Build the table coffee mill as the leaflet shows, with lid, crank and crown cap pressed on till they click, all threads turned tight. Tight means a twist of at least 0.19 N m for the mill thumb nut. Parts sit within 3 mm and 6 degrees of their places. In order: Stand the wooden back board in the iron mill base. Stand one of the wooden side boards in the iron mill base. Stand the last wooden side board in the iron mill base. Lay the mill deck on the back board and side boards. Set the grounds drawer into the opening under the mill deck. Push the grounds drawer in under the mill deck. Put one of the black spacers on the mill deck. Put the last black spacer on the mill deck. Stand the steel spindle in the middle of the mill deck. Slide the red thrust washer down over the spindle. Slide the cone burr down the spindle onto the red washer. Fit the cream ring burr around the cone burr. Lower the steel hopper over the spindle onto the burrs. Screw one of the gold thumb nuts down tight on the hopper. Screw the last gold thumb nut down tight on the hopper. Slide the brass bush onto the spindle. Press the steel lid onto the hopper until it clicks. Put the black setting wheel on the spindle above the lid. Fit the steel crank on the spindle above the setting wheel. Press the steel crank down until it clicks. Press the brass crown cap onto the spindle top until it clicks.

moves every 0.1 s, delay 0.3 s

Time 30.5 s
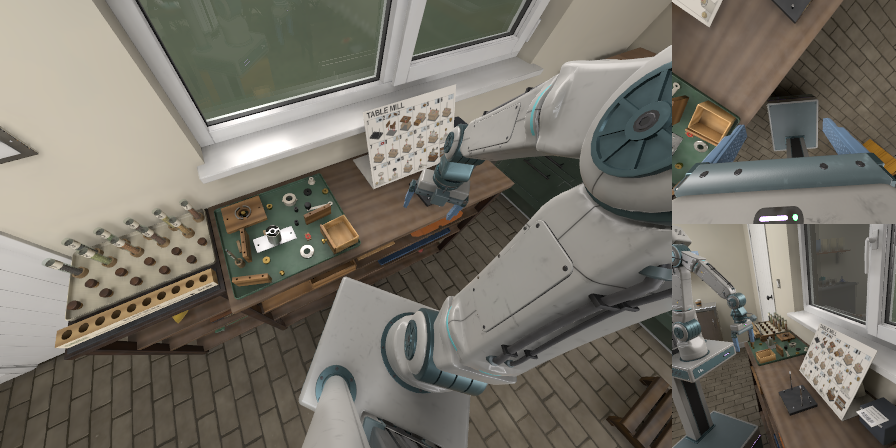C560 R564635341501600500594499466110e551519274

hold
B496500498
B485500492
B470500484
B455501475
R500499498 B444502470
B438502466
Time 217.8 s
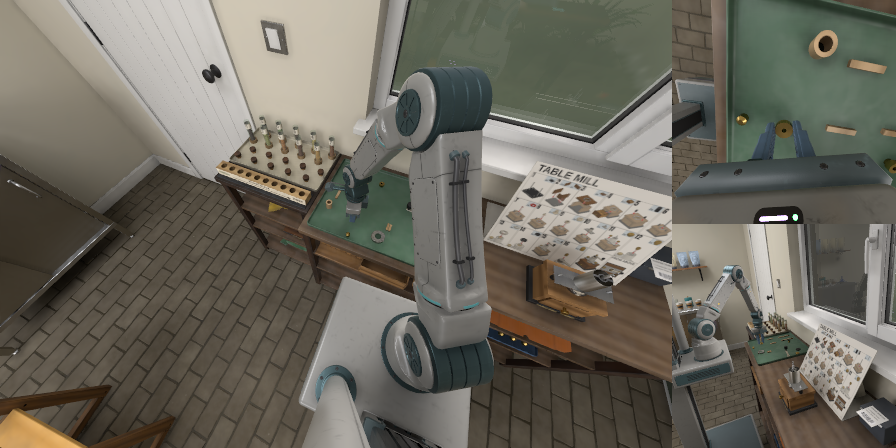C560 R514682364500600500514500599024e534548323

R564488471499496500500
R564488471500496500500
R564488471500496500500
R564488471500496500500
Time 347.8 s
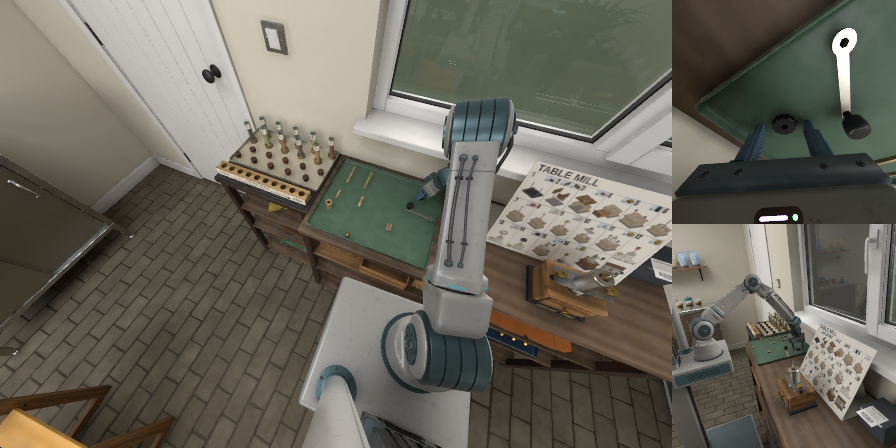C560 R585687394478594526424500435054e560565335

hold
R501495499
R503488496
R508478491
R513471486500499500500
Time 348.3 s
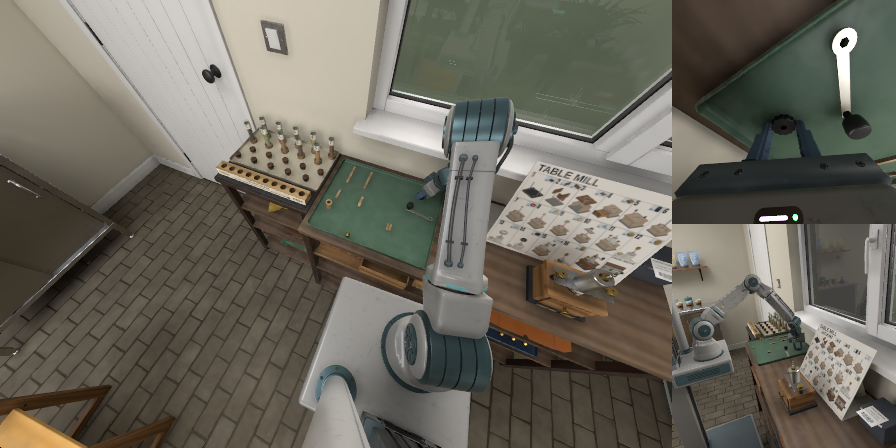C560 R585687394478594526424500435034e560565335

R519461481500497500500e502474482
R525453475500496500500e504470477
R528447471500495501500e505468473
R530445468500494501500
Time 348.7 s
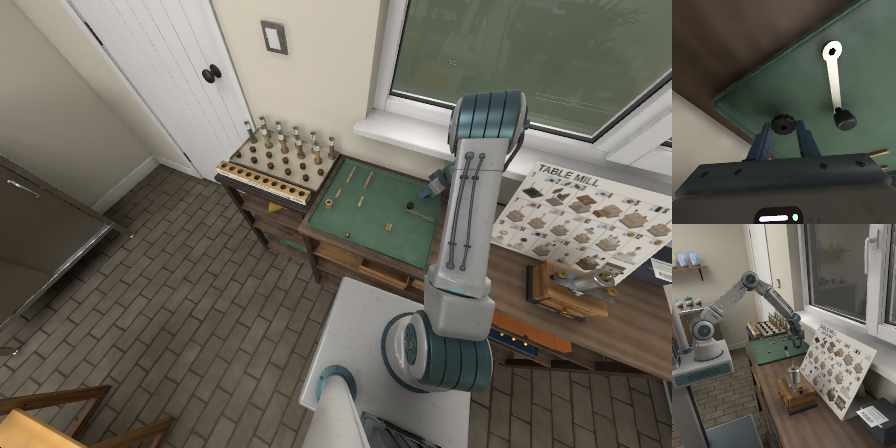C560 R588680391478594526424500435034e560559332

R530444468500494500500
R531444469500494500500
R532447467499493500500
R536453464499492500500
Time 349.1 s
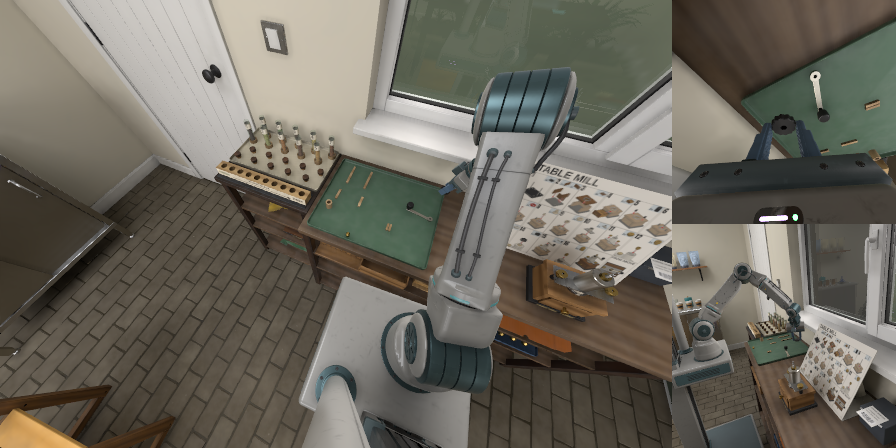C560 R599660380476594525429500430034e562547321

R541463459500492500500
R545474455500492500500
R549485451500492501500
R550494451499492500500
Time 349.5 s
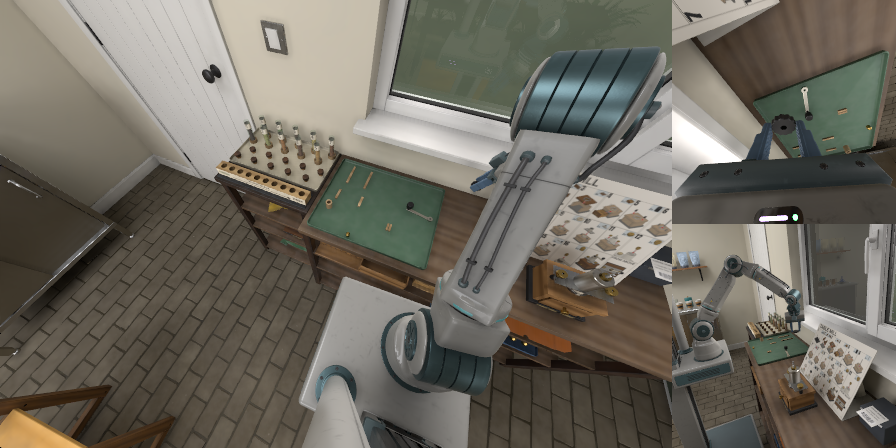C560 R612638367475594522436501424034e565537309

R550499450500493500500e531509495
R550501450500493500500
R550502450500493500500
R551503450500493499500
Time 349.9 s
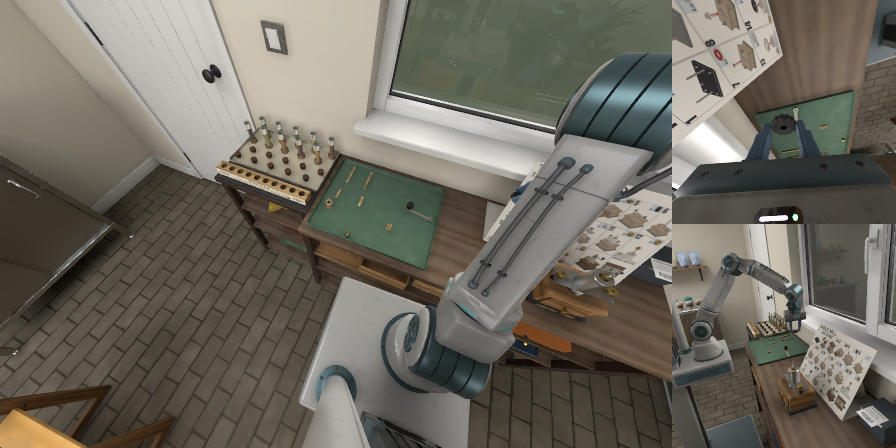C560 R632631347472594519444500417034e576536303

R550504450500494499500
R549504451500494499500
R547505454499495500500
R542505458499495500500
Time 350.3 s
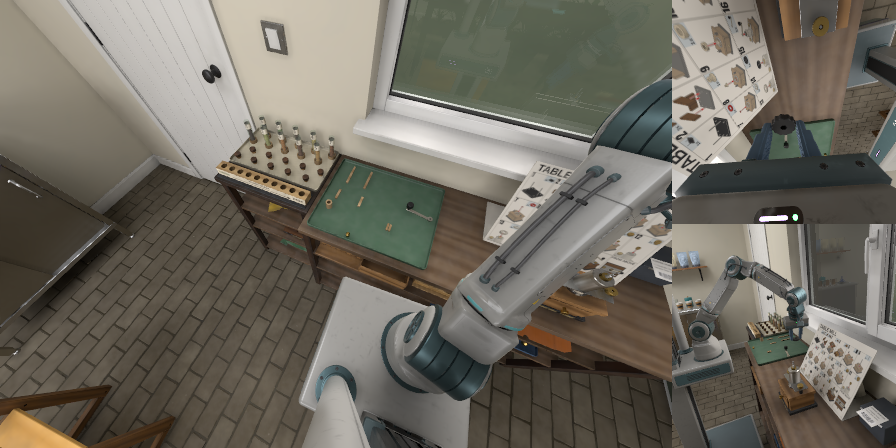C560 R652631327470594516453500412034e590541301

R536505464500496500500
R529504471500497499500
R522504478
R516502485
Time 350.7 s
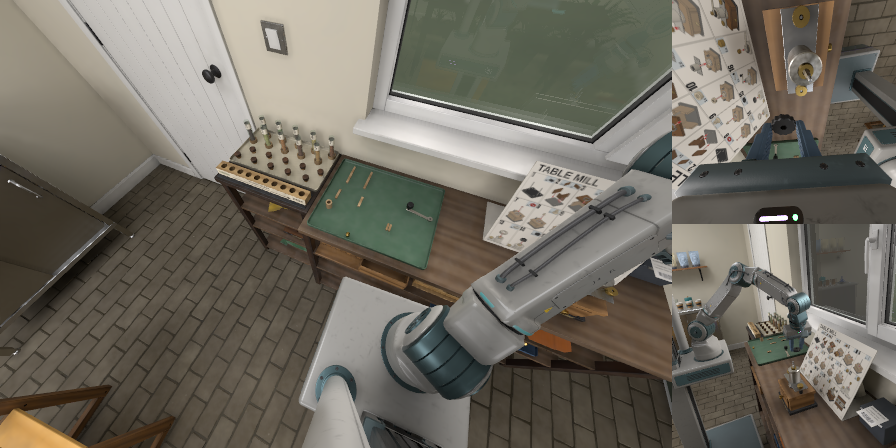C560 R671633308469594513460500408034e605550295

R509501490500499500500
R504500496
hold
hold
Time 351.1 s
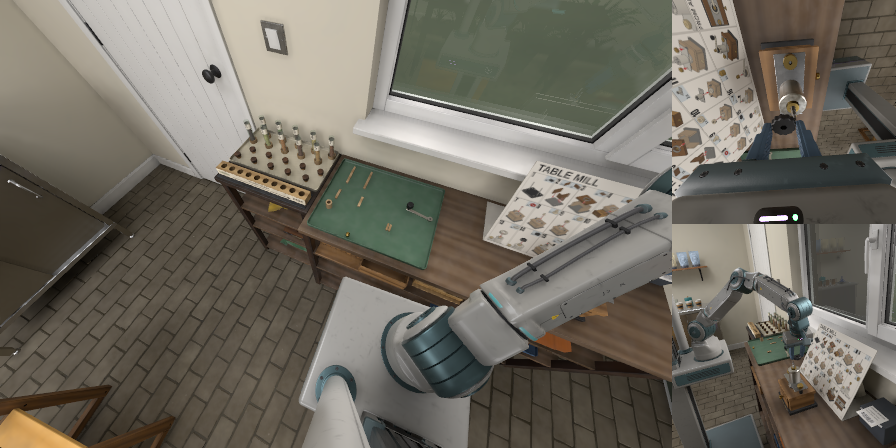C560 R681635298469594513462500407034e613555290

hold
hold
hold
hold
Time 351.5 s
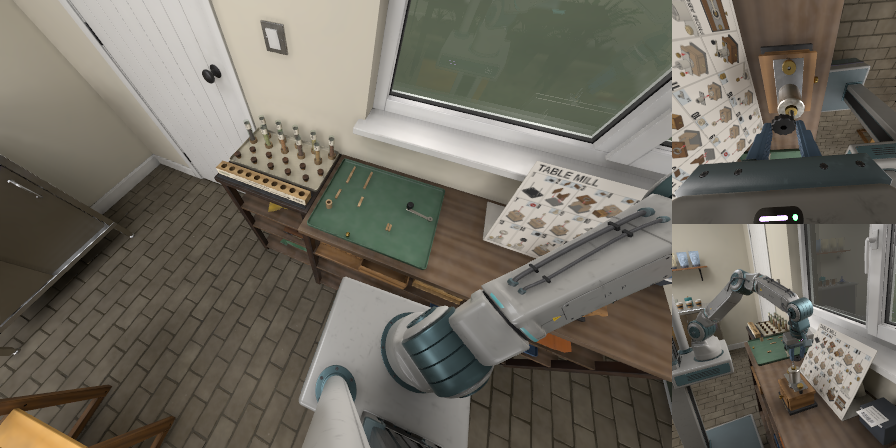C560 R682635297469594512463500407034e614556290

R494501498
R488502497
R485502496500501500500e489491505
R488503497
R493506498499500500500
R498509499
R500512500
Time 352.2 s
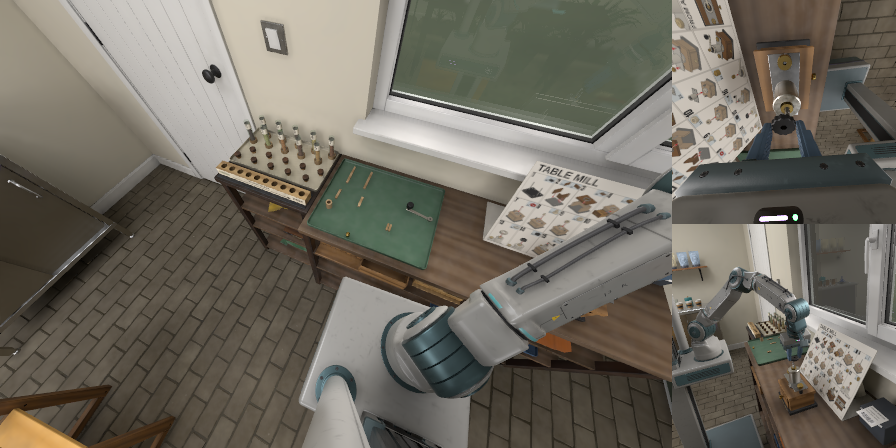C560 R678635296469594513462500407034e612554291

R500514500
R500512500
R500509500
R500505500
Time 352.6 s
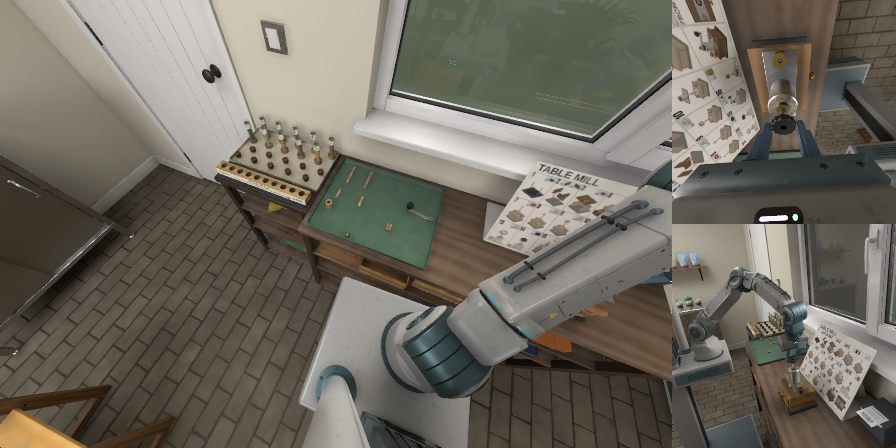C560 R676639296469594512462499407034e611554292

hold
hold
hold
R500502500
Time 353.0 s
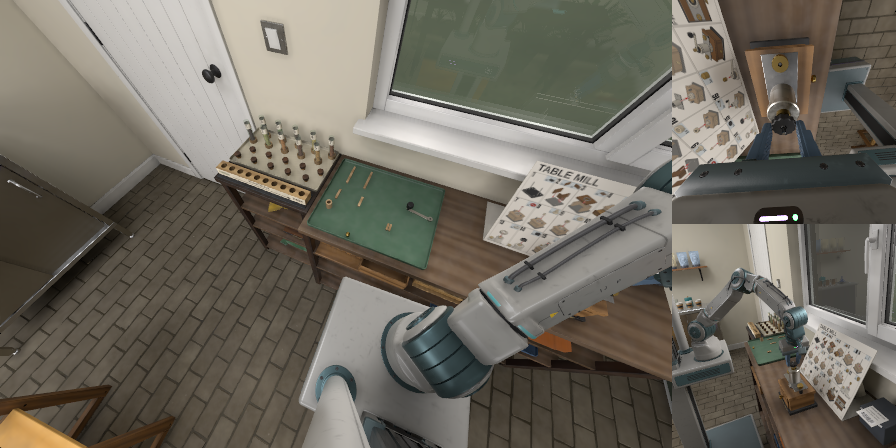C560 R676643296469594512463499407034e612555292

R500505500
R500507500
R500506500
hold
R500502500
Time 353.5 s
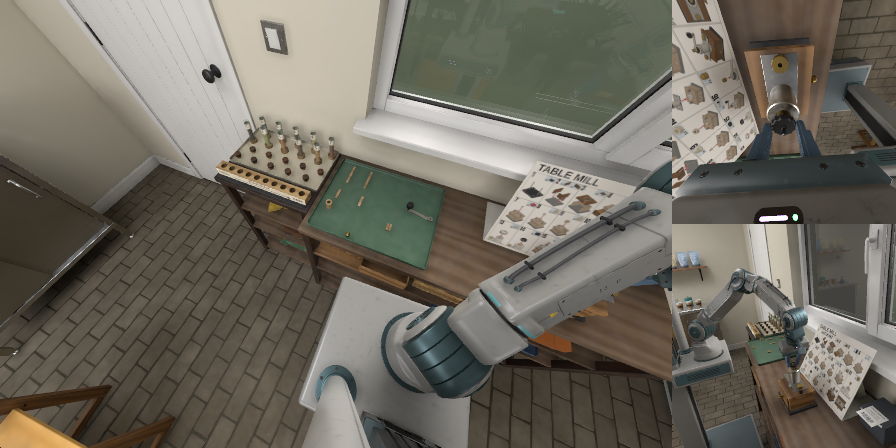C560 R676644296469594512463499407034e612555292

hold
hold
R500502500500500500510
R500502500500500500508
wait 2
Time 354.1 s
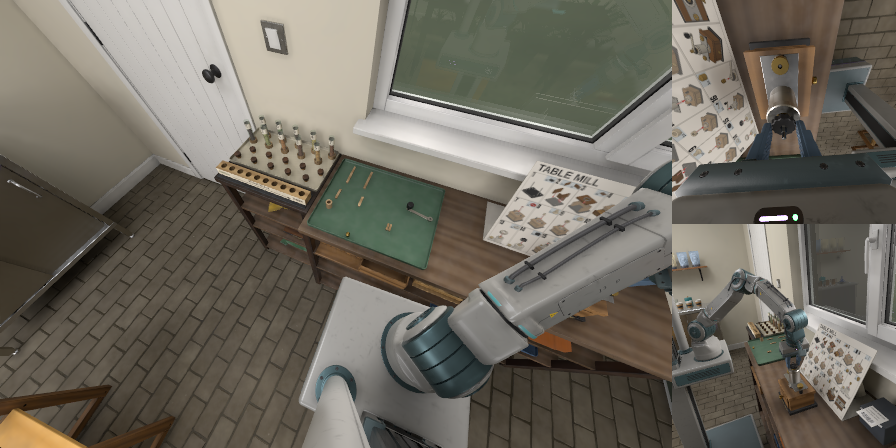C560 R676645296469594512463499407034e613556293

R500496500
R500489500
R500483500
R499482501
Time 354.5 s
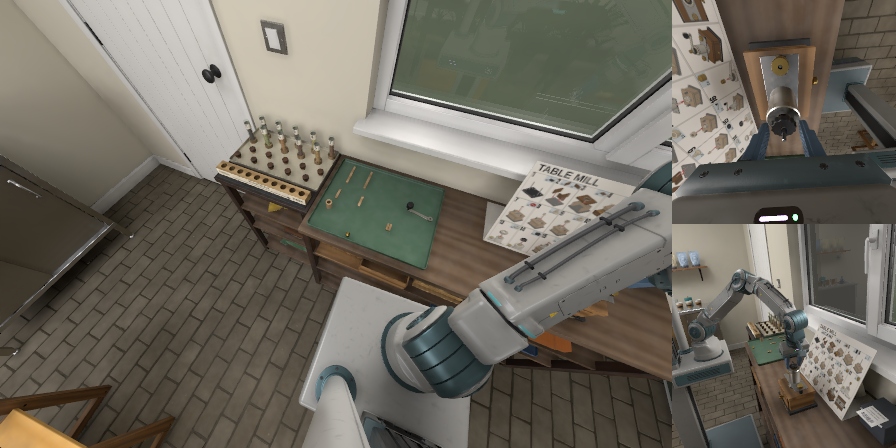C560 R676645296469594512463499407042e613556293

R495487504
R491495508500501499500
R483503514
R475510520499501498500
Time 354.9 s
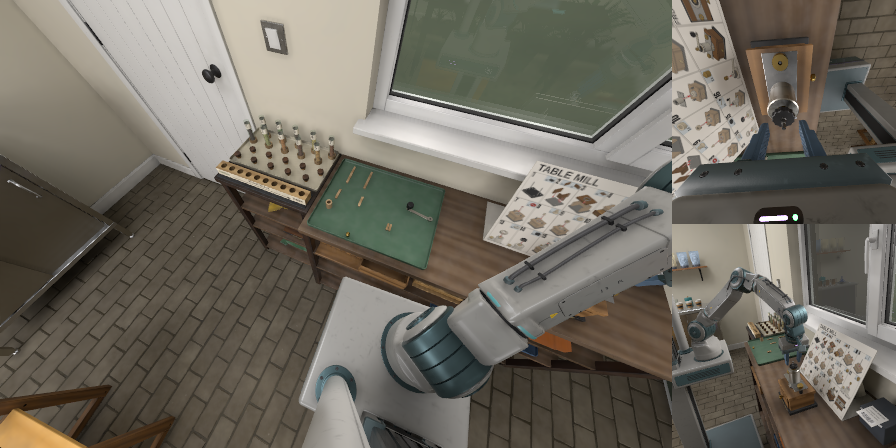C560 R676640296469594512462499407042e611554292

R466517528498502497500
R458521534498503496500
R454524538498503495500
R453524538497503494500
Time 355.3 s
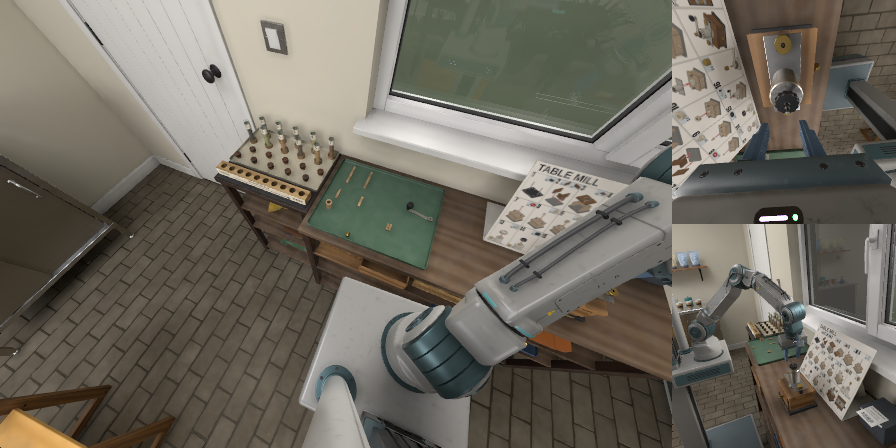C560 R670640301470595512461500408042e606550295

R453524539497504494500e463491522
R452524538497504494500e464494522
R453524538497504494500e465497521
R453524538497504494500e465499521
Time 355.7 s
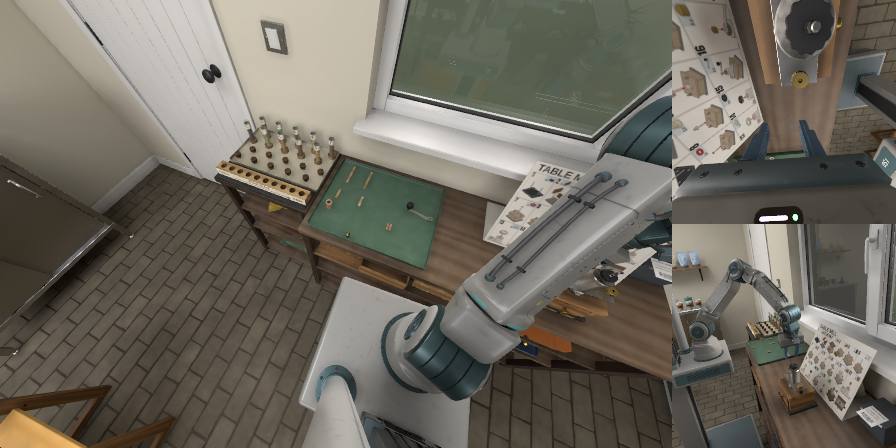C560 R655648314476597511458500409042e592544302

R453524539497504494500
R453525538496504494500
R454524538496503495500
R455523537497503495500
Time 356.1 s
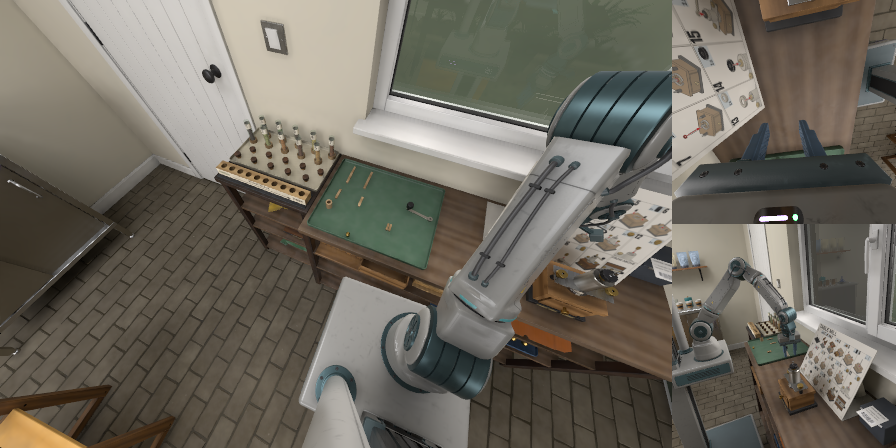C560 R633659331486599507453500412042e577542310

R457521535498503495500
R461520531498503496500
R468517526498502497500
R474513522
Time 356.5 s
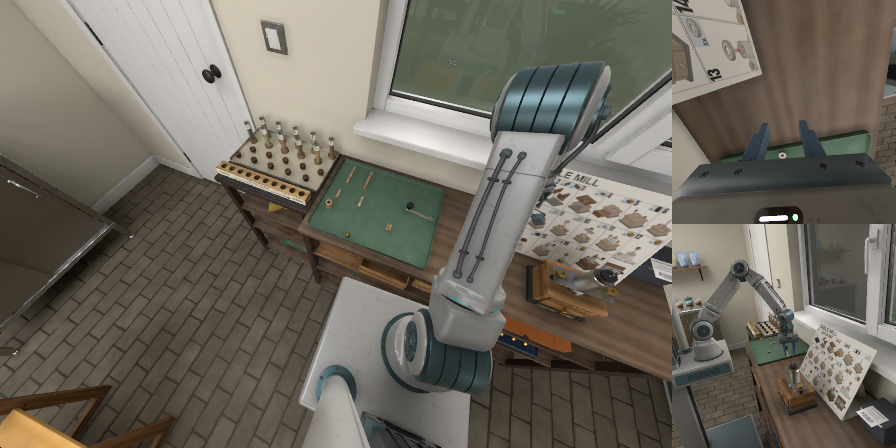C560 R615669347494600503449500414042e563546320

R480510517500501499500
R486507512500501499500
R492505507
hold
